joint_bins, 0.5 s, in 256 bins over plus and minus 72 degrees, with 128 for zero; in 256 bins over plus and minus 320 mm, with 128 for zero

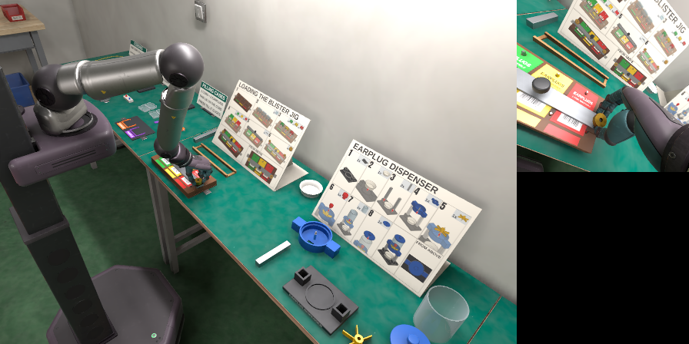R joints 50 74 22 124 -8 -44 -39, 401 -86 853, 1 2 -100, 100 -4 0, 20, tips 12 26 124, 23 61 125, 6 61 125, -10 43 56, -22 41 51. Torso joints 860. Base. Camera -113 -955 1683, 54 57 -62, 76 -65 5

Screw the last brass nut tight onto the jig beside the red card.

119 144 159 115 212 81 162 13 128 126 129 128 129 128 128 128 128 128 128 128 128 128 128 128 128 128 128
